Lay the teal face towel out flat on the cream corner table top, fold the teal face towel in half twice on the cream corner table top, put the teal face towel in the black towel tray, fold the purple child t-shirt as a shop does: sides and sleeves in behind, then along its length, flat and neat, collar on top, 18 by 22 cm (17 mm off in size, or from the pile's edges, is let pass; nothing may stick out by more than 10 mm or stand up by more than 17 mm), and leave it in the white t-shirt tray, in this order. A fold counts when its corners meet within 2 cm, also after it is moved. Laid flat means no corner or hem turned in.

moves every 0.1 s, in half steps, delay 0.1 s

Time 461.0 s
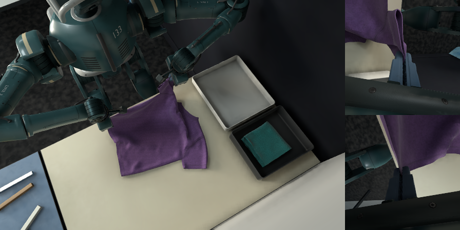C566 R428738351491597524538526411003e369656309 L494730392477594524465469588003e556677436

R488528518514500509500 L493524515507502504500e500506497
R489526520512500507500 L494524513507502504500e501506496
R489520517511502506500 L495520512506500502500
R491514511509500505500 L496514507504500501500
R496508505
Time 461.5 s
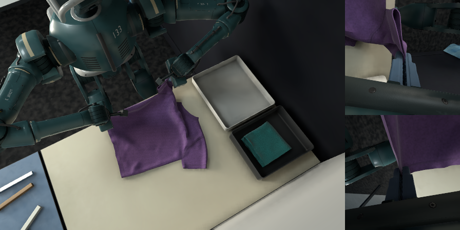C566 R424745356485592536535539415003e371662307 L493736396475592531467462586003e556679435

hold
hold
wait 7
R497500497 L496500499503498500500
R494502492501498498500 L493498496
R490504487501496498500 L488498493501498498500
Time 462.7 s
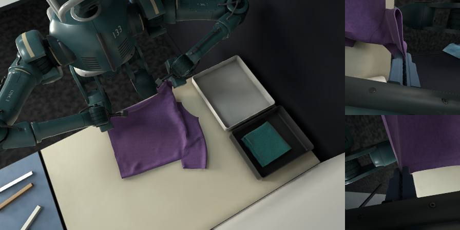C566 R423746356484591537535541416003e371663307 L492737396475591532467461586003e556680434

R487504484501496498500 L483498489503496497500
R486504483501494498500e482496503 L480496489503496497500
R486504483500494497500 L482496490503496497500
R488504483500494497500 L482496490503496497500
R488504483501494498500 L482496490503494497500
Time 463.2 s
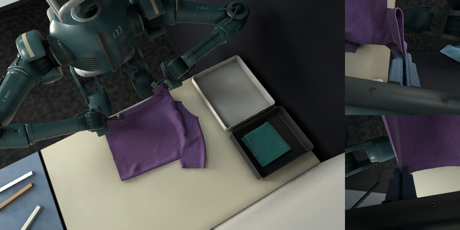C566 R420747352484591538539541418003e366664307 L488736394476591533463460584003e555680427

R486504483501496498500 L482496490503494497500
R486504483501496498500 L483496489503496497500
R486504483501494498500 L482496488503496497500
R487504484501494498500 L482496488503494497500
R487504484500494497500 L482496490501494496500
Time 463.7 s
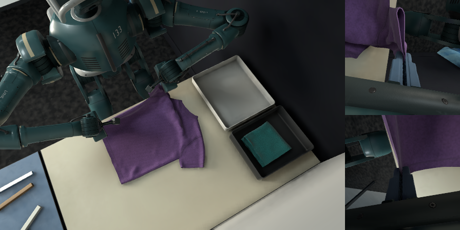C566 R416748347484591538544541420003e360665308 L483735391478591535458459581003e554679418

R487504481500494497500 L482498490501496496500
R487504481501494498500 L482498490503496497500
R487504481501494498500 L483496489503496497500
R487504484501494498500 L483496489503496497500
R487504484501496498500 L482496490503494497500
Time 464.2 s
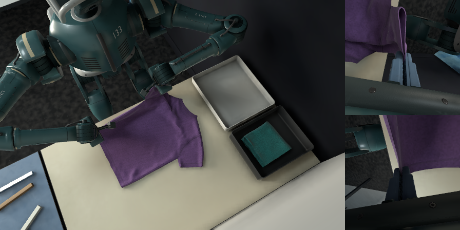C566 R413749342484591537549540423003e355666309 L478734388480591535453459578003e551678410

R489502485501496498500e476516504 L485498493503496497500
R492502491e485518503 L489498494
R497502495e492510501 L495500496501498498500
hold
L500500500
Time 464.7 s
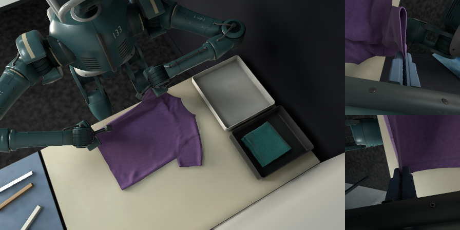C566 R410750339484591538552540425003e351669310 L474734386481591536449459576003e549678405

hold
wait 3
R501500498 L504500495
R503500497502500501500 L507502488502500501500
R504500495503500505500 L511504480505500504500
R505502494505500507500 L513506475507500504500
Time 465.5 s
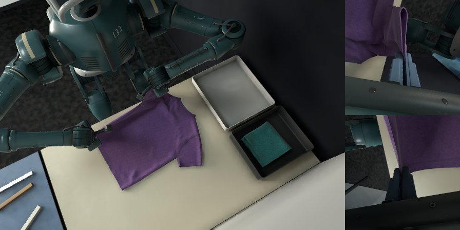C566 R411750339484591538552541425003e351669310 L475734385480591537450458576003e549678405

R505504491505500507500 L514506473506500502500
R505504491505500507500 L516508474506500502500e498502493
R505502494506500505500 L516508474506500505500e496500492
R506502492506500505500 L516510474506500505500
R505504491506498505500 L513512475506500502500
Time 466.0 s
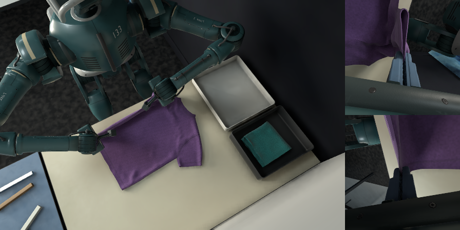C566 R412751337478588542549547427003e356670308 L479736378477588543451452573003e548679403

R504504493509498505500 L515514476507500504500
R504504493507500504500 L515514476507500504500
R504506493507500504500 L513514477507500504500
R505506494507500504500 L512516479507500504500
R505506494507500504500 L513518477507500504500
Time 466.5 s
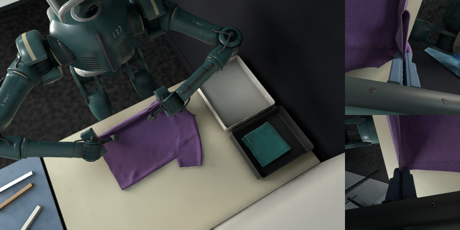C566 R413752335474584548548554431003e360672307 L483739371474583549453445569003e547682400

R505504491506500505500 L512520479506500502500
R504504493506500505500 L511520480505500504500
R504506493507500504500 L514520480506500505500
R504506493507500504500 L512520482507500504500
R505506494506500502500 L511522480506500502500
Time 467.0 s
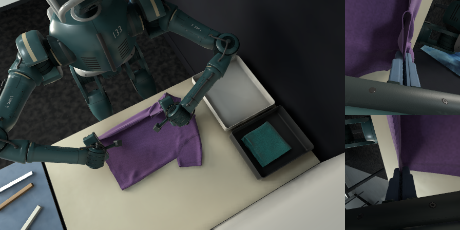C566 R415753333471579554545561435003e364675306 L487745365471579554456439565003e544686397

R504506493506500502500 L511524480506500502500
R504506493506500505500 L511526483506500502500
R504506493506500505500 L510526485505500504500
R502506494506500502500 L510526485505500504500
R502506494506500502500 L509524486506500502500
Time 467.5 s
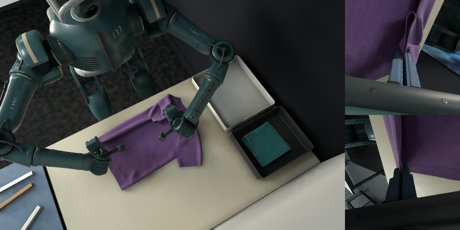C566 R416755331468575559543566439003e368678306 L490751360469575559458434562003e541691393

R504506495 L506520489
R503504497502500501500 L504516493502500501500
L503508497
L501502498
hold
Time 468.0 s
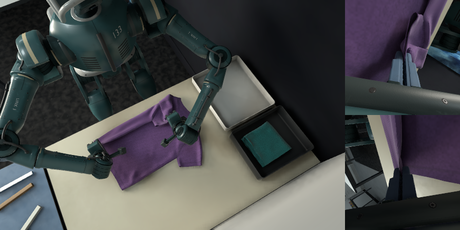C566 R416756330468572561542569441003e369679305 L491756358467572561459431560003e539694390

hold
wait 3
R500500500500500500513 L500500500502500501513
hold
hold
hold
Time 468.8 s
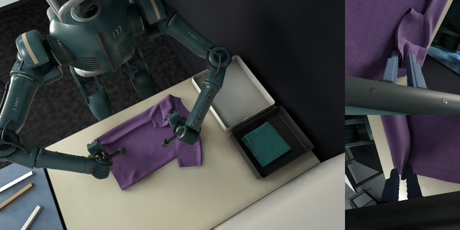C566 R416756330467573561542569441013e369679305 L491756358467572561459431559016e539694390

hold
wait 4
R506490489 L505490491498500499500e498488493
R512480479502500501503 L511480480498500499503e496480489
R518470466 L517470467498500499500
R523464457498500499505 L523464457498502499500
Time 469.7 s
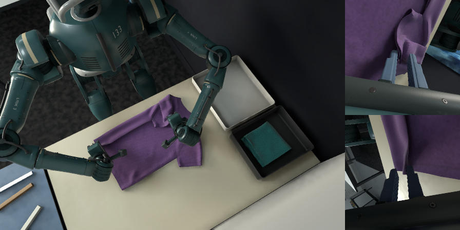C566 R418753326467572561542569441019e370678305 L493754355468572561459431560019e538692389

R527464455493500496500e518478500 L527464452491504498500
R527470455485500493500e516474500 L528468450484508497505
R527476458480500489500e503470503 L528474453477512497500
R525480464477500487505 L526478456471514497500
R524484468475500487500 L525482461470514496500
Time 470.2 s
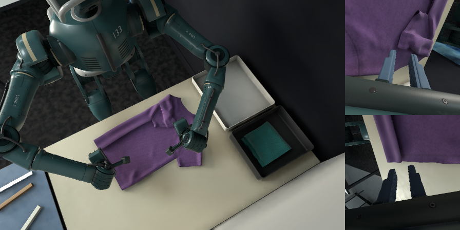C566 R425745314472581552546559433025e374672305 L500745342473581552462441572024e535686384

R524486468475500487500 L523486462469514493504
R524490465475500487500 L523490462469516493500
R525494464475500487503 L526494459471518494500e505478504
R528500460475500487500 L530500455472518493500
R530506457475502487500 L531504450474518491503
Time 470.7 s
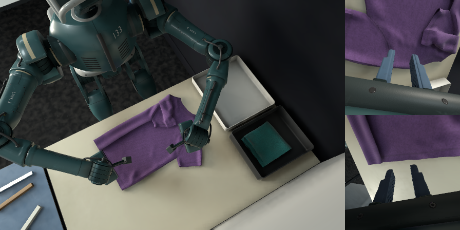C566 R432742305483594531552535422029e372667306 L507742331484594530472466590028e537681386

R531512453476502485500 L532512446474518491500
R532520451477500487503 L533520444474518491500
R532528451476500488500 L533526444475518490500
R533530454476500488500e517504498 L532528446475518490500
R525526464482500490500 L527526458481514492500
